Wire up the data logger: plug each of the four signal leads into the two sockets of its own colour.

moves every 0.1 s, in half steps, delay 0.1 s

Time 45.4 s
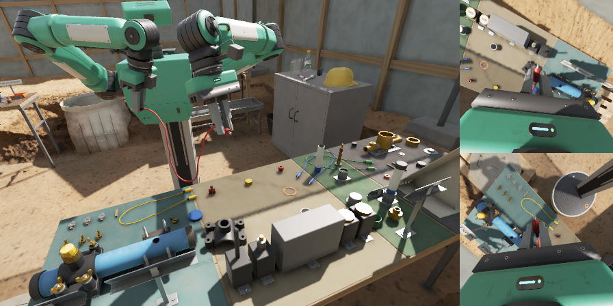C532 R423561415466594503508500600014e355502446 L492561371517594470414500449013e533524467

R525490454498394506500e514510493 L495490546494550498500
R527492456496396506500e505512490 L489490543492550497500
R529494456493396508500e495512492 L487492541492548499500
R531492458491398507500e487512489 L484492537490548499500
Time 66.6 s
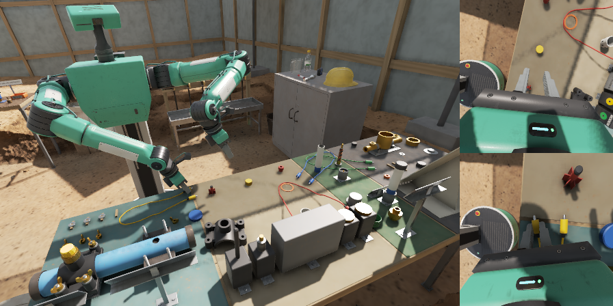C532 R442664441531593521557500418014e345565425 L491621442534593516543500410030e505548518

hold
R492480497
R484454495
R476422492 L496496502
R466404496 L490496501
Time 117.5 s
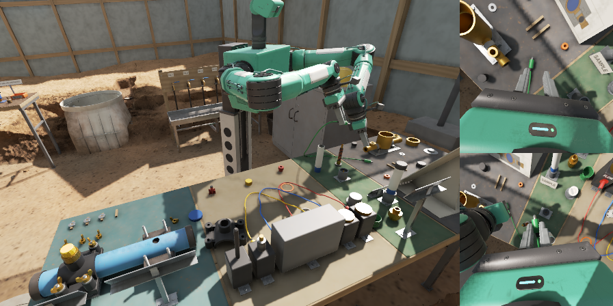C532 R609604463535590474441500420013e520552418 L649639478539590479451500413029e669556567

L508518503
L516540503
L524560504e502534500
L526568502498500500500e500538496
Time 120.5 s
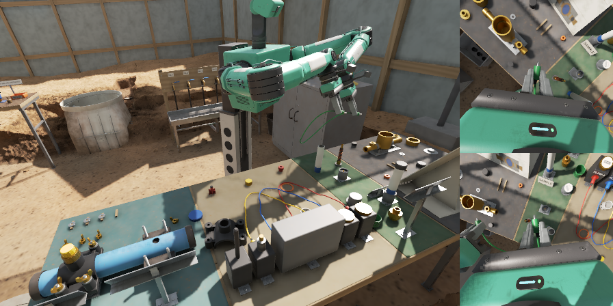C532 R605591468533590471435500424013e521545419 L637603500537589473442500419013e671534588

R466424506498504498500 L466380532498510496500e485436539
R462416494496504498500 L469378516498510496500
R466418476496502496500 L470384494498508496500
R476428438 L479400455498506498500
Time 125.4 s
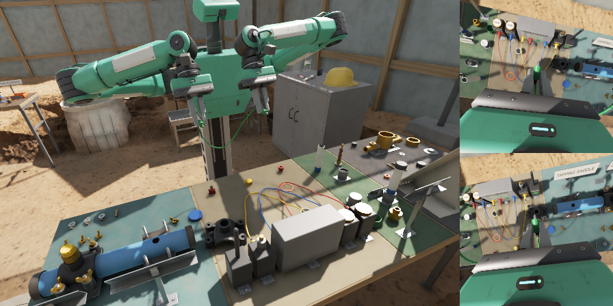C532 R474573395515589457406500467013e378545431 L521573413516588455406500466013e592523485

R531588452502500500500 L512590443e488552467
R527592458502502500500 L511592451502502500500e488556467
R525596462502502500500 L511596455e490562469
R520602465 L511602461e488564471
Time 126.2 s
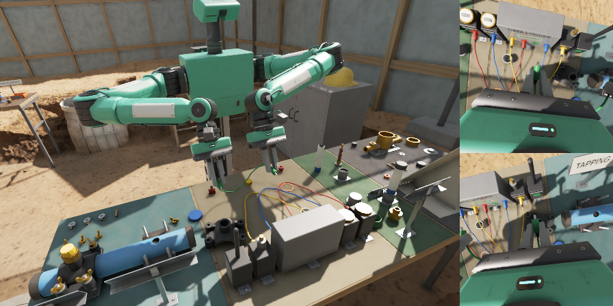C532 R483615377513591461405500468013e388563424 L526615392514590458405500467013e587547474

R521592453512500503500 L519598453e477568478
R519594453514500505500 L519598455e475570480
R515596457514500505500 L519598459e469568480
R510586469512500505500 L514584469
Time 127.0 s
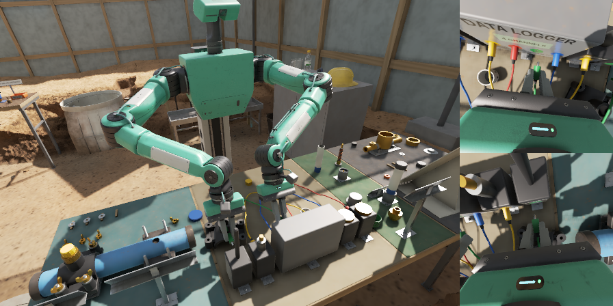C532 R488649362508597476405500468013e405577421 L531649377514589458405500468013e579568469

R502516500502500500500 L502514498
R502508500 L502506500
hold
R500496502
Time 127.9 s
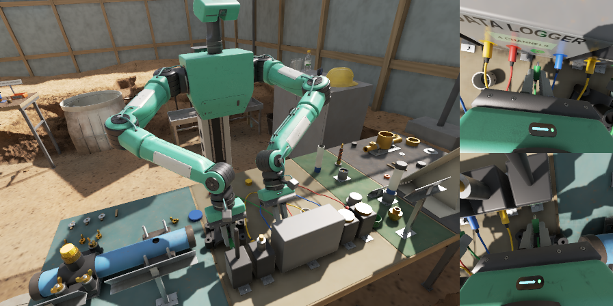C532 R488652361508597477405500468013e406578421 L532652377514589458405500468013e579570469

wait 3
L500496502
hold
hold
L500498504
R500496502 L502498502
R498496494502500502500 L506498496502500500500
R497498486504500502500 L511498491504498500500
R501500482502500500500 L511498487504498500500
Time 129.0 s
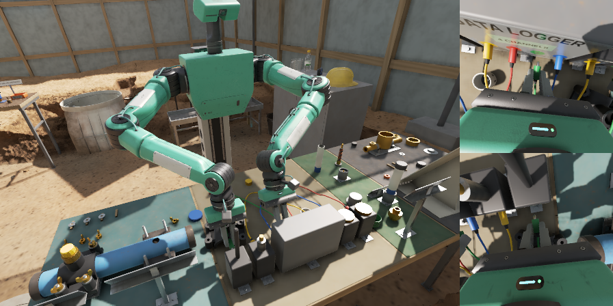C532 R488652360507597479405500468013e407578421 L532652376514590459405500467013e579570469

R503500484496500498500 L511500485
R503498488490500497500 L509498489502500500500
R503500492488500497500 L507498492
R505502492482500495500 L505496492
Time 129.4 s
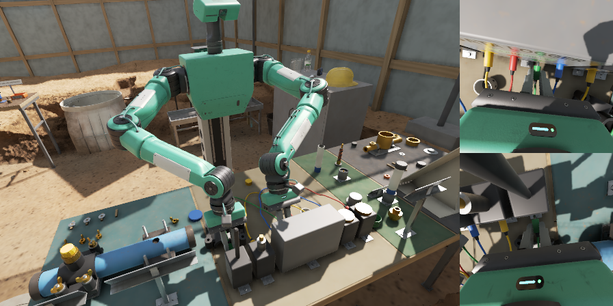C532 R488653356509596474405500468013e408579421 L534652372515591461406501467013e576572468

R504502494478500493500 L504498494
R502502494480502493500 L503496492
R502500494488500495500 L503496492
R502498494494500498500
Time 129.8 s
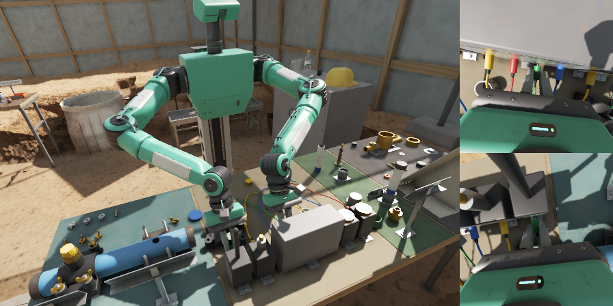C532 R489653356512592463405500468013e405580421 L535653372515591462406501466013e575573468

Le492496497
hold
R502498496
L502496494
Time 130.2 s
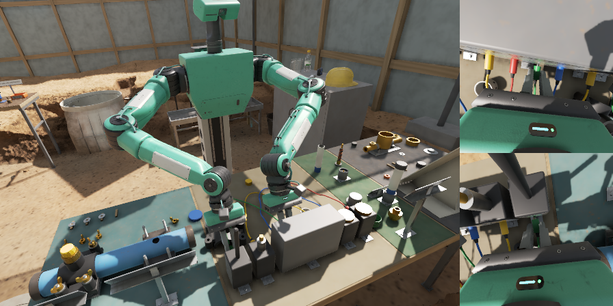C532 R489654356513592463405500468013e404580421 L535653372515591462406501466013e574572467

L503496490
L503496488
hold
hold
hold
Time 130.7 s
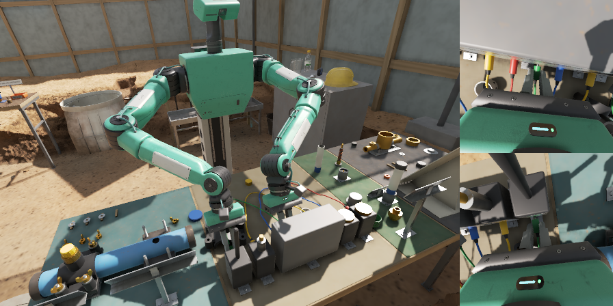C532 R489654356513592462405500468013e404580421 L535652371515591462406501466013e574572467

R505498490500500500500 L505498488500502502500
R507498484502500500500 L507498486504502502500
R507500478498500500500 L507500480500500502500
R510502475492500497500 L510502475492500499500
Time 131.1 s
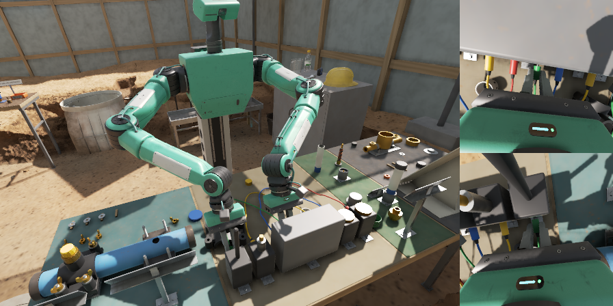C532 R489653355512593464405500468013e406580421 L535652371513593465406501466013e572573467

R508502474
hold
hold
hold
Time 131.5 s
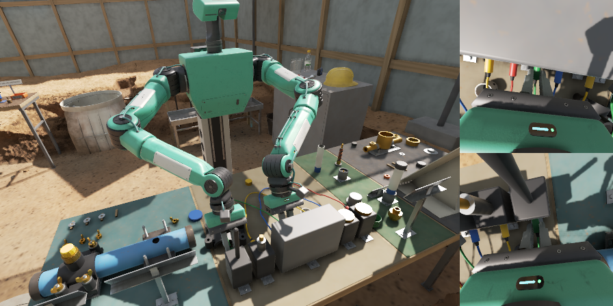C532 R489654354512592463405500468013e407580421 L535652370514592464406501466013e572574467

hold
R503500492502500500500 L503500490500500500500
R500498500506500500500 L500498500504502502500
R500498504504500500500 L500498504
R500498506 L500500506500500502500
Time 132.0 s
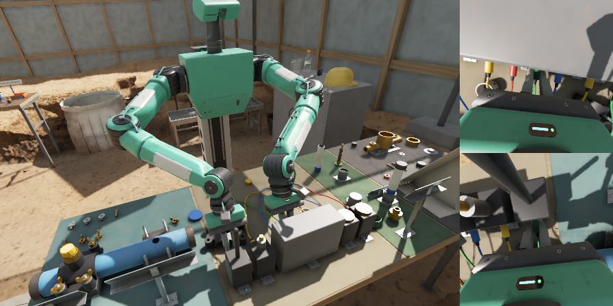C532 R489653354512593466405500468013e406579421 L535652370513593466406501467013e573573467

R500498506 L500500506
hold
hold
R500498506500500502517 L500500506500500500517
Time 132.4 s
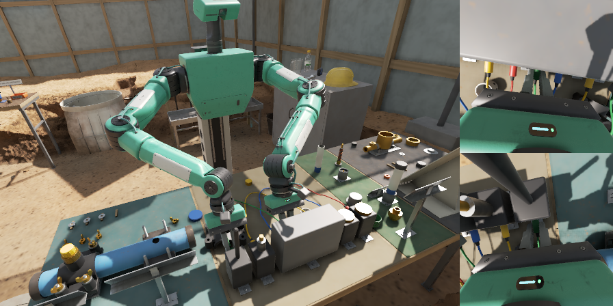C532 R489653354512593465405500468013e406579421 L535652370512593466406500466013e573573467

hold
R500498506
hold
R500486504 L500486506
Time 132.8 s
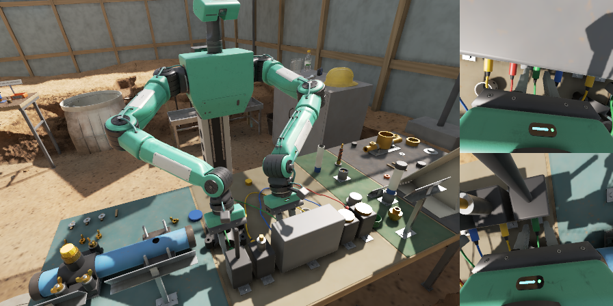C532 R489654355512593465405500468030e406579421 L535653371513593466406500466030e573573467

R497466510 L497464510
R495438520 L495436520e518464503
R490414533e472458500 L492414534498500500500e530444506
R481404551496500498500 L487406551494500498500e539432517
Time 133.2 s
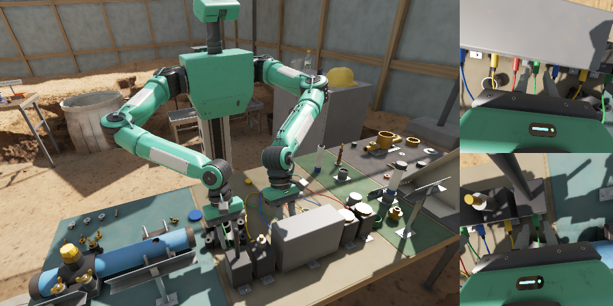C532 R488643358512593465405500468030e401574421 L534642374513593465406500467030e578565468

R472404568490500495500 L483408571490500497500
R462424584486500495500 L478426589486502495500
R460436588484500495500 L478440595484502495500
R465452580486498495500 L480456585486500495500e533458524
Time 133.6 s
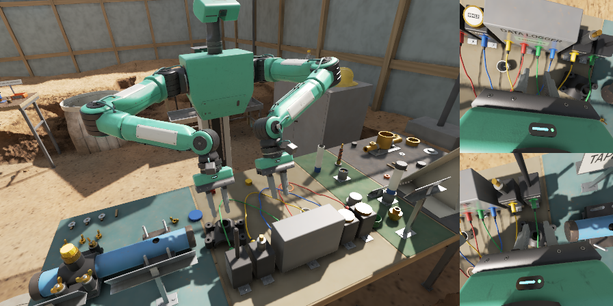C532 R481626374515589456405500468030e385566426 L529625391515589457405500468030e589551475

R474464562490498497500 L488468565490500495500
R483478539494500498500 L491480542494500498500
R493490518 L497490520
hold
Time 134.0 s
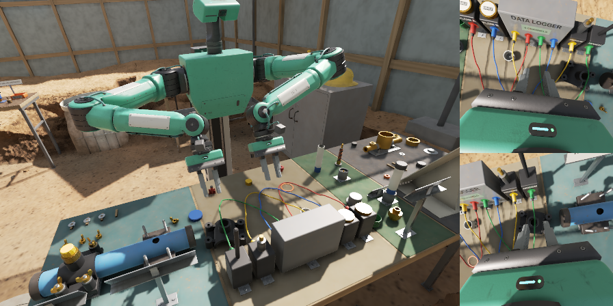C532 R477621382517586452406500467030e377565429 L527621400517586452405500467030e592547477

hold
hold
hold
hold
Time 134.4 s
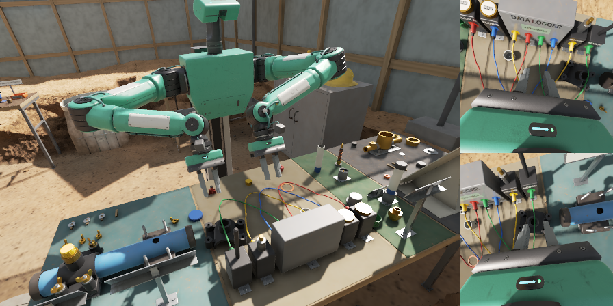C532 R477621382517586452406500467030e378565429 L527621400517586452405500467030e592547477

hold
hold
hold
hold
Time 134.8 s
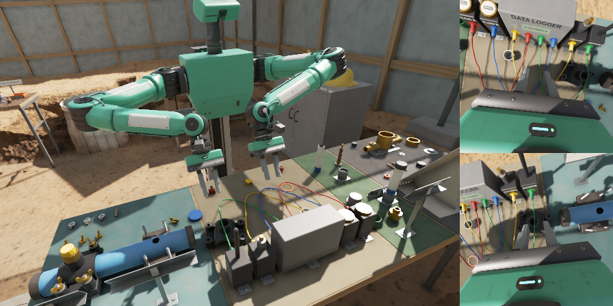C532 R477621382517586452406500467030e377565429 L527621400517586452405500467030e592547477

hold
hold
hold
hold
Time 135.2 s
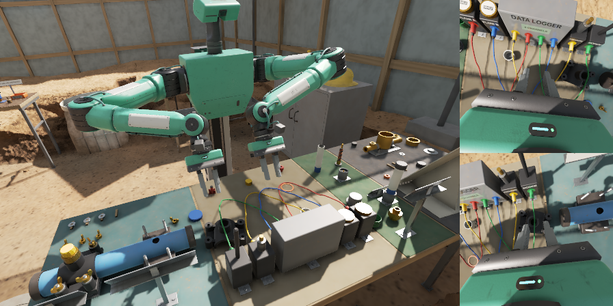C532 R477621382517586452406500467030e378565429 L527621400517586452405500467030e592547477

done
